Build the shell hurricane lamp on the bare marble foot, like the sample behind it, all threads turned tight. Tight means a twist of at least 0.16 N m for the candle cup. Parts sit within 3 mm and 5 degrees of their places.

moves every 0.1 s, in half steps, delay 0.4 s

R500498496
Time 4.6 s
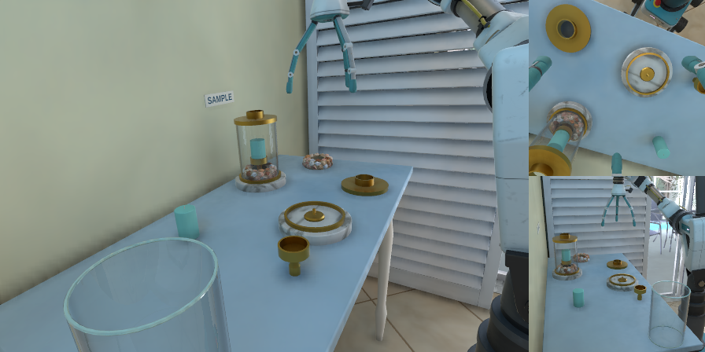C520 R534516437500600500433500425175t500404700i583548700m417548700e617458468

hold
R500500496
Re504496502
R500500498e506490503
Re506484503
R500500496e506482503
Re506480503
Re506476503
Re506472503
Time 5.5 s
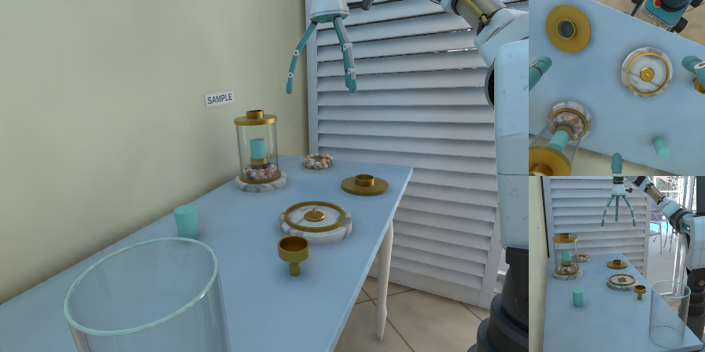C520 R535516437500600500433500425175t500404700i583548700m417548700e617457467

Re506470503
Re506468503
Re506468503
Re506468505
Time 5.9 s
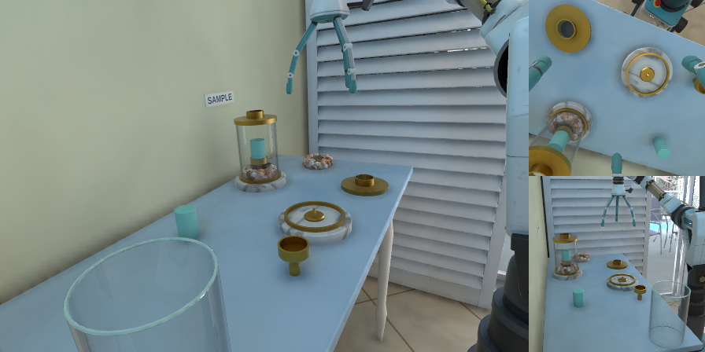C520 R534516437500600500433500425175t500404700i583548700m417548700e617453467

Re504466504
Re504466504
Re504466504
Re502468504
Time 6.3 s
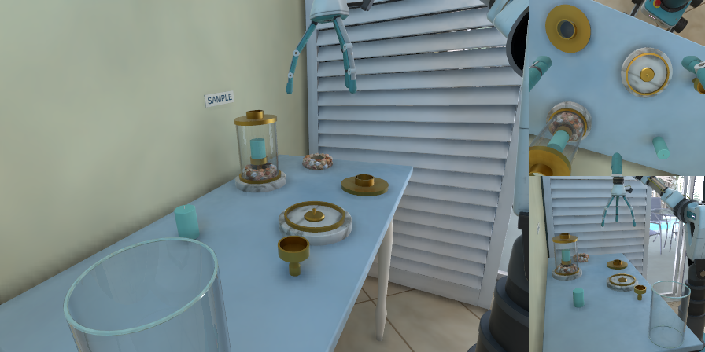C520 R534516437500600500433500425175t500404700i583548700m417548700e618447467

Re501468506
R500496496e499466506
Re499468506
Re499472506
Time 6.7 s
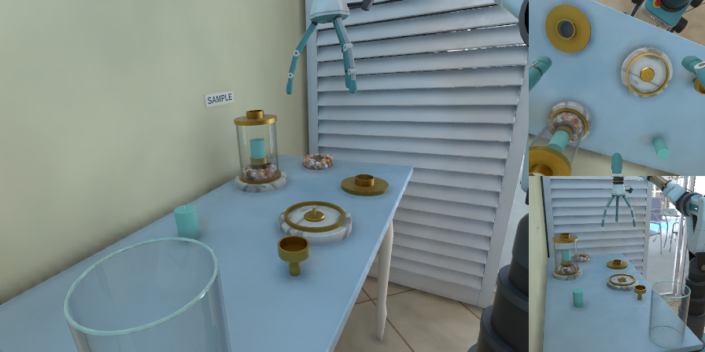C520 R535516437500600500433500425175t500404700i583548700m417548700e618441467

Re501478506
Re502482504
R500496498
Re504492504
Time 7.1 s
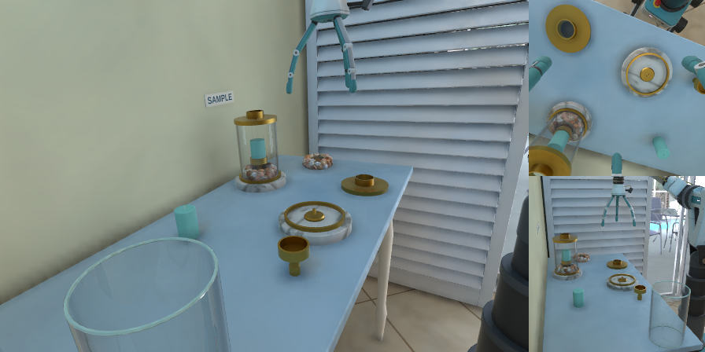C520 R535516437500600500433500425175t500404700i583548700m417548700e617434468

hold
hold
hold
hold
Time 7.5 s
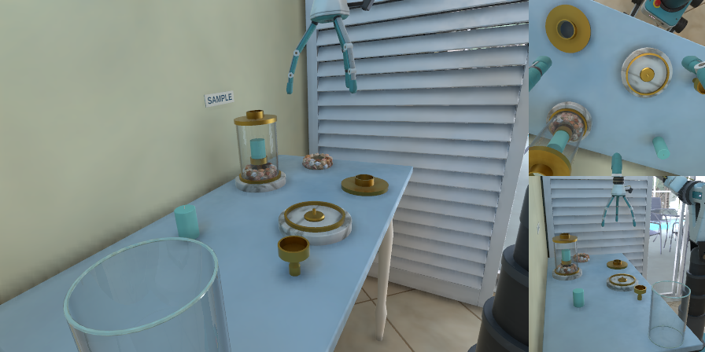C520 R535516437500600500433500425175t500404700i583548700m417548700e616430468

R500506516502492500500t500502500i498499500m502499500
R502518536502484500500t500508500i493496500m507496500
R505536571502472500500t500512500i490494500m510494500
R506548595500462500500t500511500i490495500m510495500
R508558613500454500500t500511500i491495500m509495500
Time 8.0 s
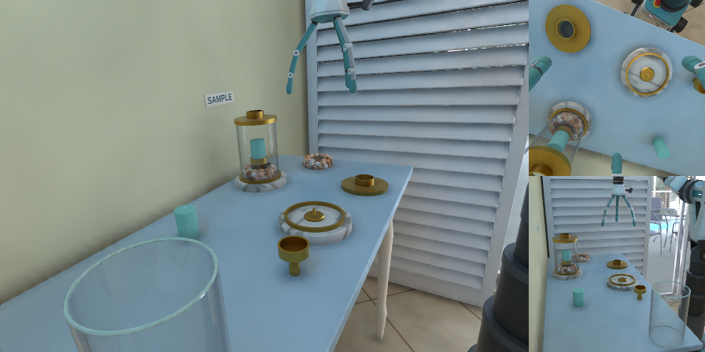C520 R535516437500600500433500425175t500404700i583548700m417548700e616430469

R510562620500452500500t500503500i499500500m501500500
R509564622502452500500t500512501i484491502m516491502
R507564621502452500500t500501500i499499500m501499500e524550519
R507564621502452500500t500503499i499499499m501499499e518548516
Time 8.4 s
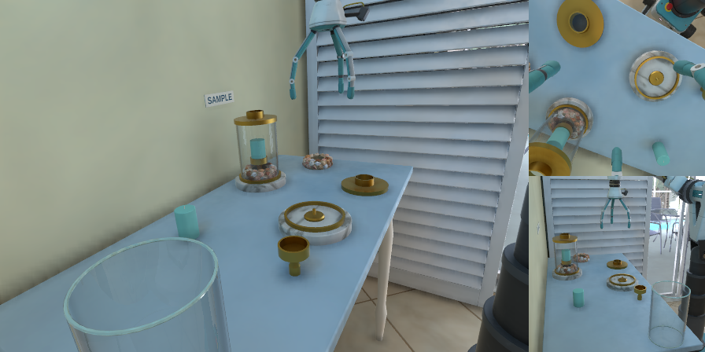C520 R535521447500600500444500417154t500416700i572542700m428542700e619435471

R507564621502452500500t500509500i491494500m509494500e513544513
R507564621502452500500t500530500i463479499m537479499
R507566621502452500500t500499500i500500499m500500499
R507566621502452500500t500487499i515509498m485509498
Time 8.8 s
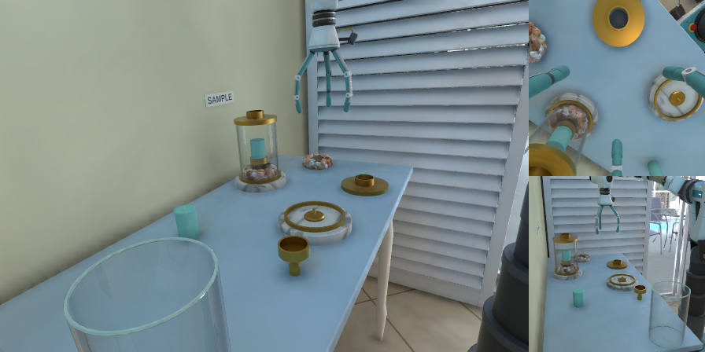C520 R537532468500600500469500405129t500427700i561535701m439535701e624445475

R510568620502452500500
R508568619502452502500
R508570617502452502500i502501500m498501500
R506574615502452502500
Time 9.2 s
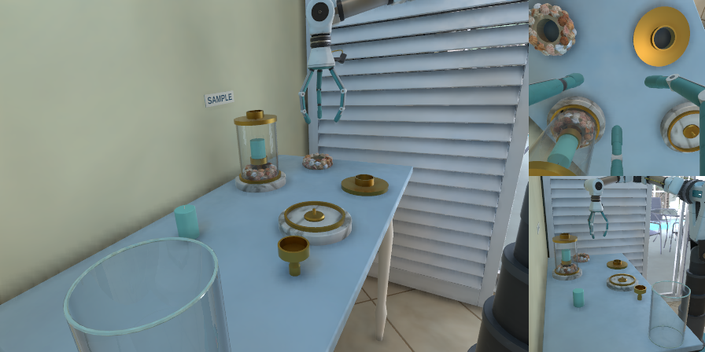C520 R538543489500600499497499400089t500444700i542524701m458524701e625452478

R506576611504452500500
R507578601504452500500
R505576587504454500500
R506566559502460500500
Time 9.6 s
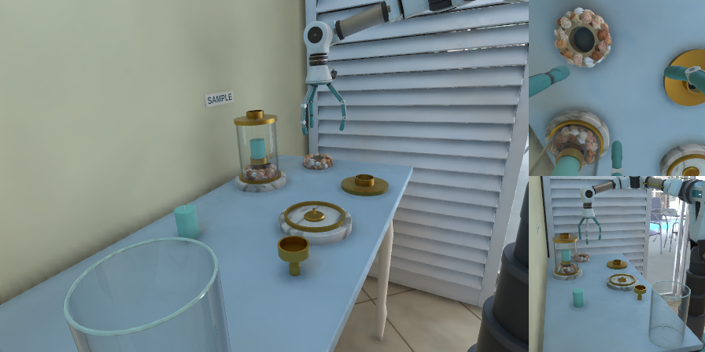C520 R540555509500600499524499403133t500427699i563537699m437537699e622461479

R502552534502468500500
R501530514
hold
hold
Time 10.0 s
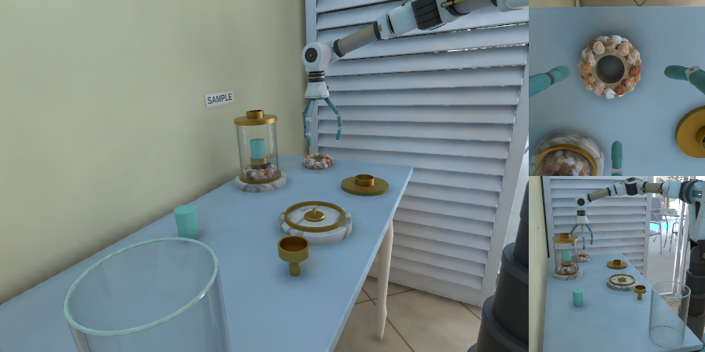C520 R541569527500600499549499413134t500427699i564537699m437537699e613472479

hold
hold
hold
hold
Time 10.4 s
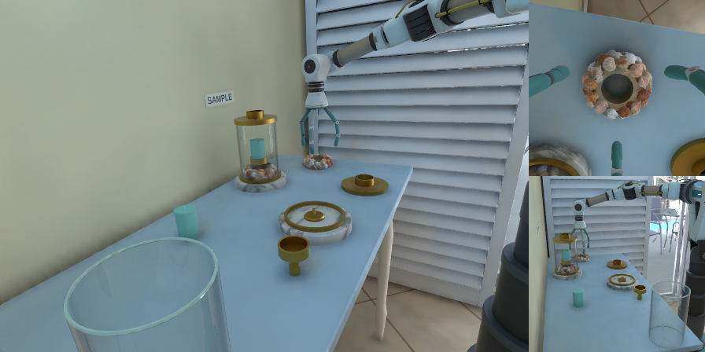C520 R542576532500600500561500421134t500427699i564537699m437537699e609477479

R503494494
R503492492
hold
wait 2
R500500496
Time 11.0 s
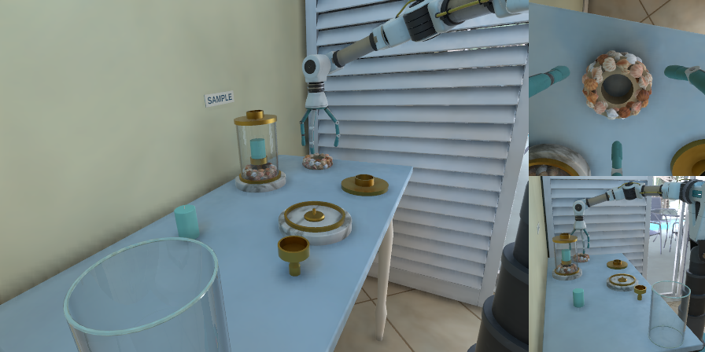C520 R542576532500600500561500421134t500427699i564537699m437537699e610477479

R498514496
R499530494
R499550494
R500560496
R500558496
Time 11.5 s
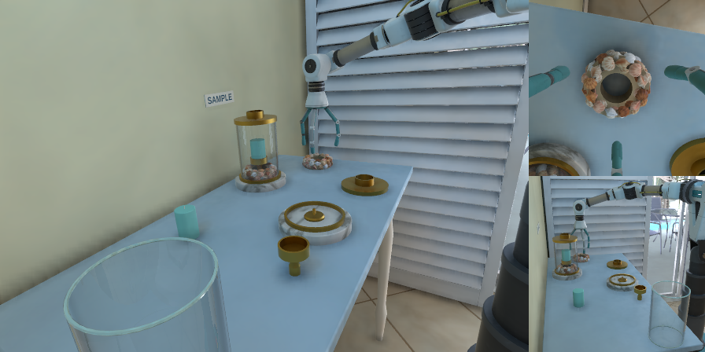C520 R542576532500600500561500421134t500427699i564537699m437537699e610477479

R500546498
R500526496
hold
hold
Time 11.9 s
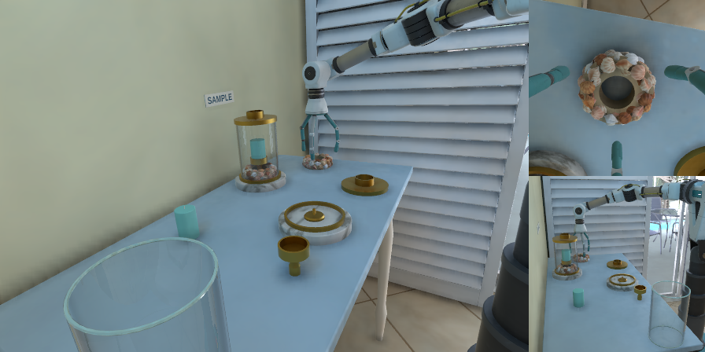C520 R542583532500600500561500421134t500427699i564537699m437537699e608481478

hold
hold
R500496498t500506500i495497500m505497500
Rt500511500i490494500m510494500
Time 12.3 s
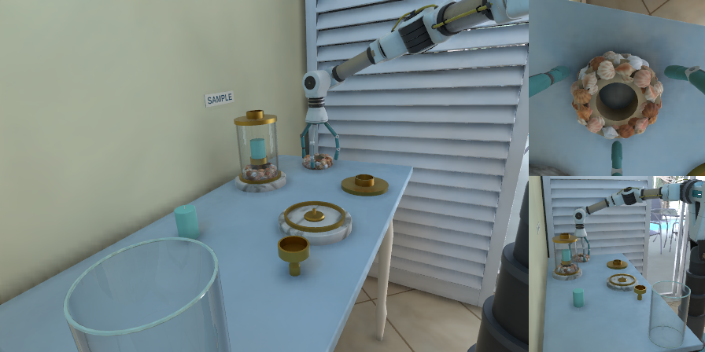C520 R542590532500600500561500421134t500427699i564537699m437537699e607485478

Rt500512500i489494500m511494500
Rt500511500i489494500m511494500
Rt500504501i495497501m505497501
Rt500510501i486491501m513492501
Rt500517500i478486500m522487500
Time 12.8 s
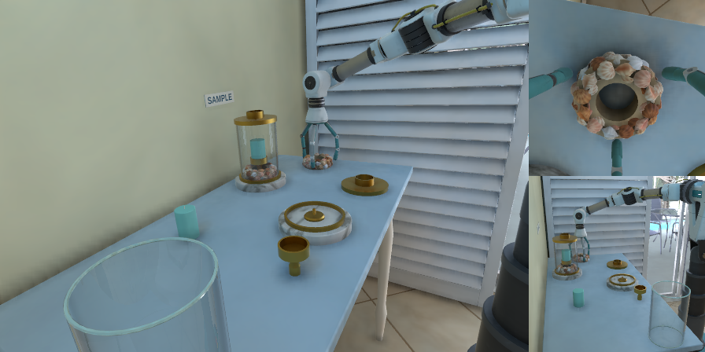C520 R542590532500600500561500421121t500434699i558534699m442534699e607485478

Ri478486499m522487499
hold
R500496496i478486499
R501484494500494500500
R501466492500488500500
R499446476502476500500e519464508
R497434447502466500500e537444510
R493432413500458500500
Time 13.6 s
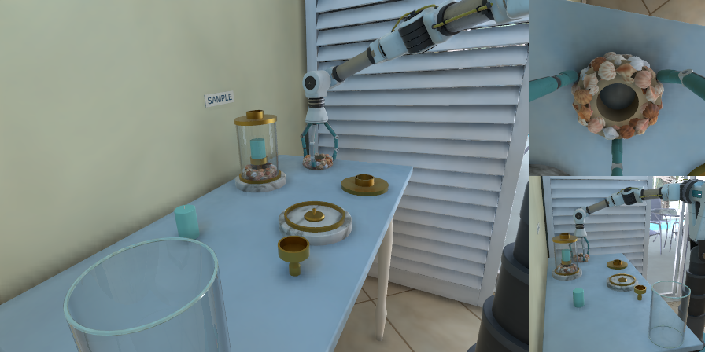C520 R542590532500600500561500421112t500438700i554532700m446531700e607485478

R492438387498454500500
R489448372498452500500
R488456364498452500500
R486464362500452500500
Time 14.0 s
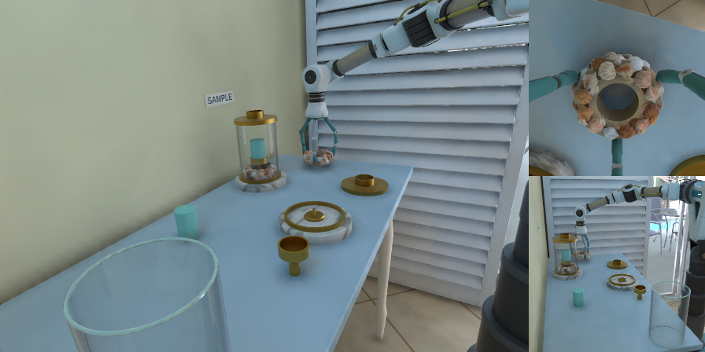C520 R541583529500600501570500428112t500438700i554532700m446531700e610479479

R487468360498452500500
R484472362498452500500
R482474361498452500500e490480497
R478476361500452500500e478480496
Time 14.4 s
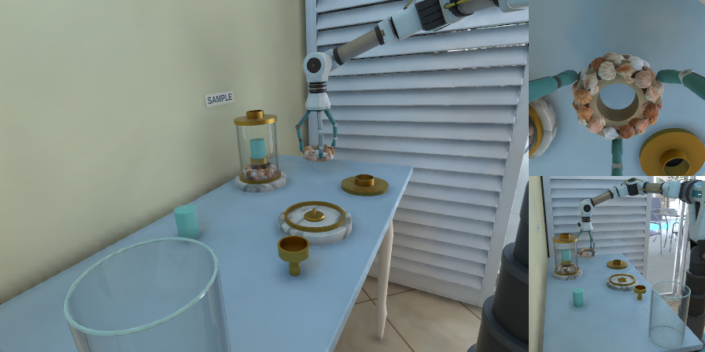C520 R539574510500600501586501450112t500438700i554532700m446531700e618470480

R474478361500454500500e468482495
R472478362500454498500e457482491
R472480362498454498500e451486491
R474482363498452498500e445486488
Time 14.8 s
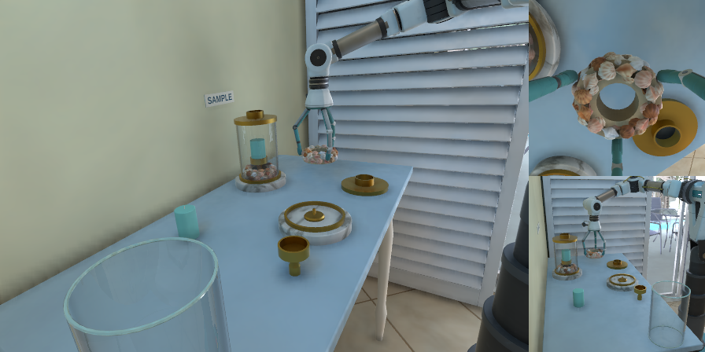C520 R536570487500600501597501476112t500438700i554532700m446531700e620466480

R474478363498452500500
R474482361498452500500
R474486361498452500500
R474492363500452500500
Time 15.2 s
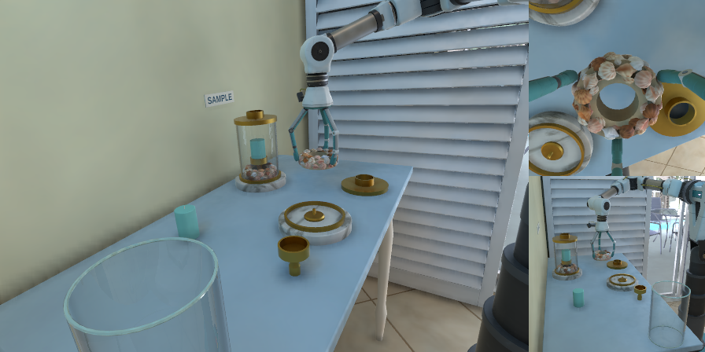C520 R531567464500600501600500503112t500438700i554532700m446531700e613462478

R474500363500452500500e417494469
R478512369500452500500
R478526381498452500500
R483538410498456500500i479485499
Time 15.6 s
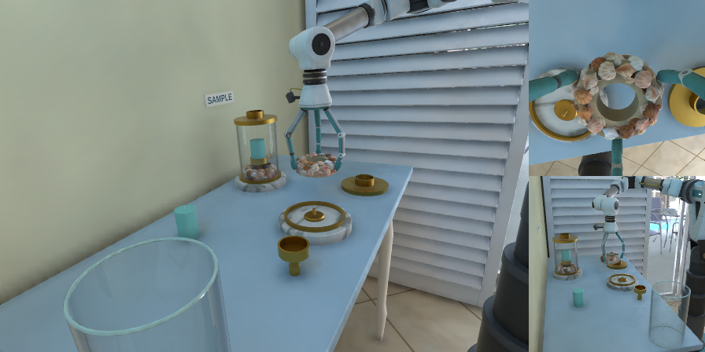C520 R526564441500600500595500530112t500438700i554532700m446531700e601460476

R490542443498464502500
R497534474500476502500
R501520490
hold
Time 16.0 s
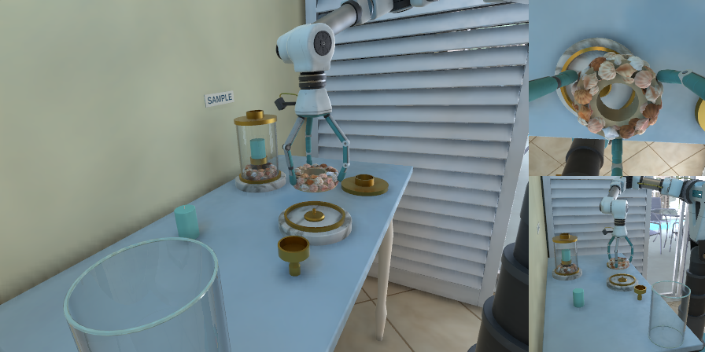C520 R522566420500600501583499556112t500438700i554532700m446531700e586460470

hold
hold
hold
hold
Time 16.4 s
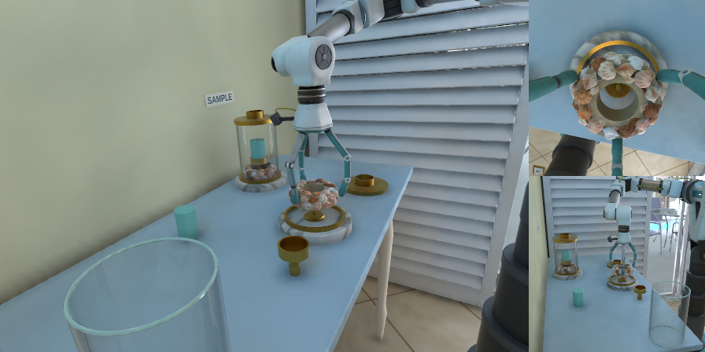C520 R520573413500600500572500569112t500438700i555531700m447532700e580464468

hold
R500498498
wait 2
R500510498
R502522498
R502532498
R502534498
R500532498
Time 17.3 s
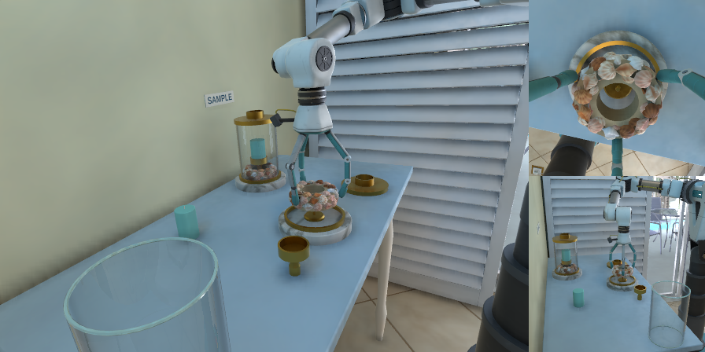C520 R520573413500600500572500569112t500438700i555531700m447532700e580464468

R500530498
R500526498
R500520498
R500512498
